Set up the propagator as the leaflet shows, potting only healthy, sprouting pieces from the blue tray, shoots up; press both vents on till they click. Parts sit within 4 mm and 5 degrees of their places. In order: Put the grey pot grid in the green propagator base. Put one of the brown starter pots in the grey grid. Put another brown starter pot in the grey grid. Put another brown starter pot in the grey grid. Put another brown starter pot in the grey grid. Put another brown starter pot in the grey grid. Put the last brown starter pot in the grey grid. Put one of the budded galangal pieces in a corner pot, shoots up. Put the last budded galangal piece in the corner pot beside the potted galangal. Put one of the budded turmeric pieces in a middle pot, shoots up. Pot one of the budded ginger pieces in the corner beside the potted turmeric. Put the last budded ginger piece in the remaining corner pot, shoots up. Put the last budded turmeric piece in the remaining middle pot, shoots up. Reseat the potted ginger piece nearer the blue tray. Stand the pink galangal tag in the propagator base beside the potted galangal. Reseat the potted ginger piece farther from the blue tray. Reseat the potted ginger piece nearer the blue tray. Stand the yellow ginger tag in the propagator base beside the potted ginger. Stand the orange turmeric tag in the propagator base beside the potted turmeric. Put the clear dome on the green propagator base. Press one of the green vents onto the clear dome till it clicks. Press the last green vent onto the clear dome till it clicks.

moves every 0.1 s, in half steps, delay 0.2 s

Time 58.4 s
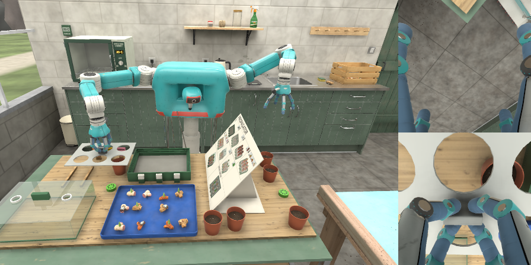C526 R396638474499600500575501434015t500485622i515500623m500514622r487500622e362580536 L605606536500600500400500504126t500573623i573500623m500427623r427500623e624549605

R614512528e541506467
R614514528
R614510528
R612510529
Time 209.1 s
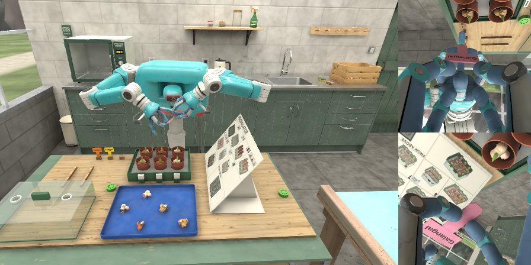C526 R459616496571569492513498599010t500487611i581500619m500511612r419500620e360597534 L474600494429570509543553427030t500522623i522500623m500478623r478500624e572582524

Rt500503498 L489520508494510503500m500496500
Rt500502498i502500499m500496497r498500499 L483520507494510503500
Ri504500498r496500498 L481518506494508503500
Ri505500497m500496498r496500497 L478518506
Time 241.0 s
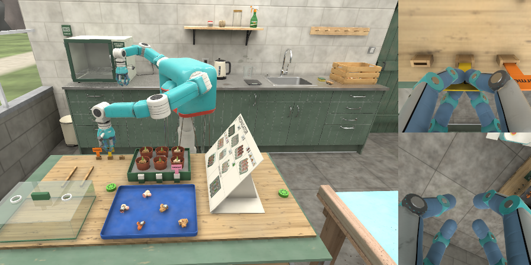C526 R358614669500600500487500401030t500478623i522500624m500522623r478500623e387563735 L383657504500600500434500425003t500508623i508500623m500491623r492500623e454592492

L502490501
L500484500
L500480500
L503476499
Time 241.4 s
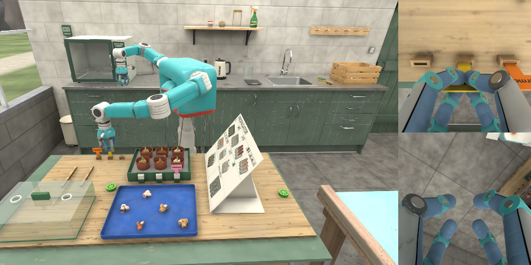C526 R358614669500600500487500401030t500478623i522500624m500522623r478500623e387563735 L383656504500600500434500425002t500508622i507500623m500492622r493500623e454592492

L516462488
L534448471
L561448447
L583456427
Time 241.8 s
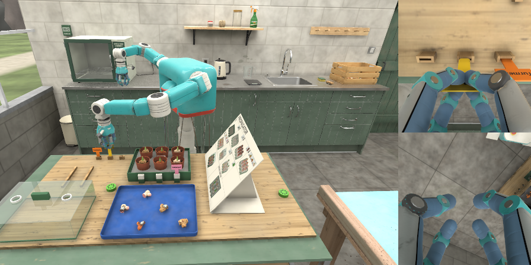C526 R358614669500600500487500401030t500478623i522500624m500522623r478500623e387563735 L385649502500600500434499425002t500508622i507500623m500492622r493500623e457588489

L591462420i488501493r513501493
L592462418
L592462418
L592462418e588464480
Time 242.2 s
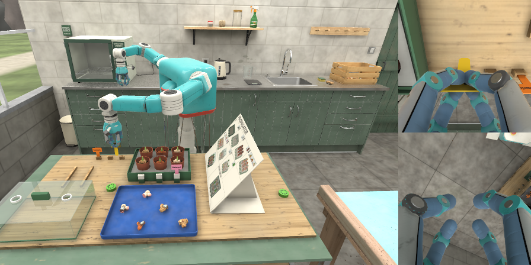C526 R358614669500600500487500401030t500478623i522500624m500522623r478500623e387563735 L403640486499600500434499425002t500508622i507500623m500492622r493500623e477581479

L593466416
L592476418
L583506427i488501493r513501493
L567534439i488501493r513501493
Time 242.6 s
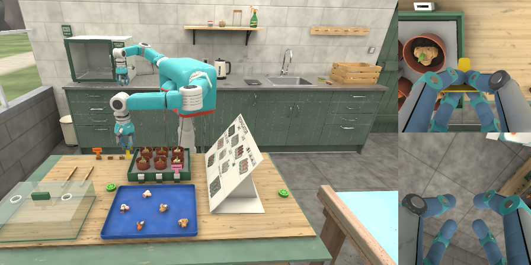C526 R358614669500600500487500401030t500478623i522500624m500522623r478500623e387562735 L423633468499600499434499425002t500508622i507500623m500492622r493500623e497575476

L542548464i488501493r513501493
L517544486i488502493r513502493
L504526497i488502493r513502493
Li488502493r513502493
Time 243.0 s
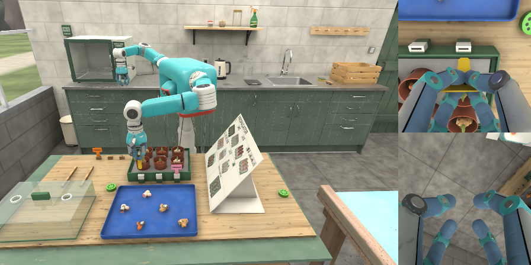C526 R358614669500600500487500401030t500478623i522500624m500522623r478500623e387563735 L436641457500600500434500425002t500508622i507500623m500492622r493500623e504576476

Li488502493r513502492
Li488502493r513502492
Li488502493r513502492
L497502501500502500500i488502493r512502493
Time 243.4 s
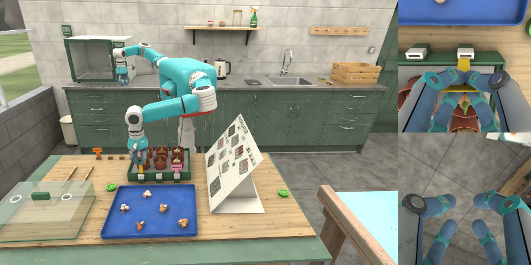C526 R358614669500600500487500401030t500478623i522500624m500522623r478500623e387562735 L436643457500600500434499425002t500508622i507500623m500492622r493500623e504577475

L496506500500504500500i488502493r512502493
L498508499i488502493r512502493
L500508500i488502493r512502493
L501508503i488502493r512502493
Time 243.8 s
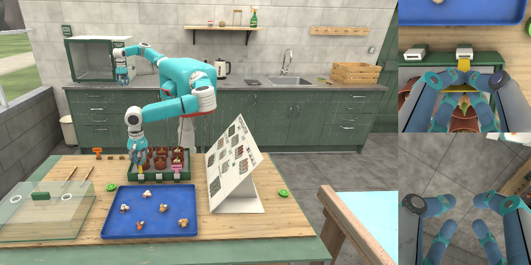C526 R358614669500600500487500401030t500478623i522500624m500522623r478500623e387562735 L435644457500600500432499426002t500508622i507500623m500492622r493500623e503578475

L501508503i488502493r512502493
L502498501i488502493r512502493
Lt500492496i488502493r512502493
Li488502493r512502493
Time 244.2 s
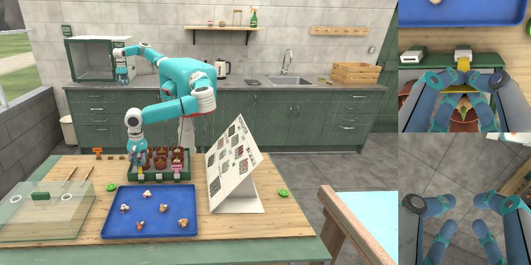C526 R358614669500600500487500401030t500478623i522500624m500522623r478500623e387562735 L435646457499600499432499426002t500508622i507500622m500492622r493500623e503578475

Li488502493r512502493
Li488502494r512502493
L502496501i488502493r513502493
Li488503493r512503493
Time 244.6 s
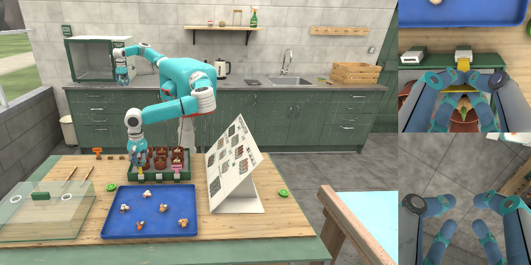C526 R358614669500600500487500401030t500478623i522500624m500522623r478500623e387562735 L435646457500600499432499426002t500508623i507500622m500492622r493500623e503578475

L502494501i488503493r512503493
L501492503i488503493r513503493
Li488503493m500510494r513503493
Li488503493r513503493
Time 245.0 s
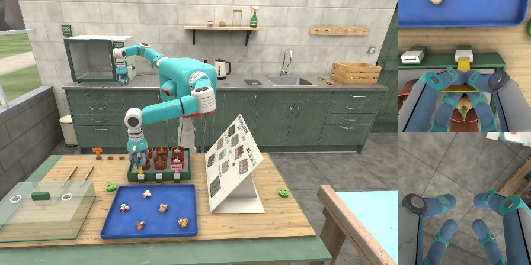C526 R358614669500600500487500401030t500478623i522500624m500522623r478500623e387562735 L435645457500600500432500426002t500508623i507500623m500492622r493500623e503578475

L500500500i488503493r513503493
L500504500i488503493r513503493
L502508501i488503493r513503493
L502508501i488503493r513503493
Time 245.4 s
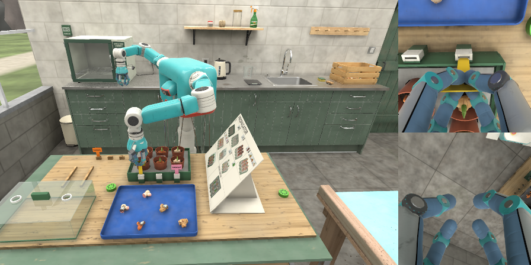C526 R358614669500600500487500401030t500478623i522500624m500522623r478500623e387562735 L435645457500600500432499426002t500508623i507500623m500492622r493500623e503578475

L502508501i488503493r513503492
L502508501i488503493r513503492
L502510501i488503493r513503492
L502510501i488503493r512503493
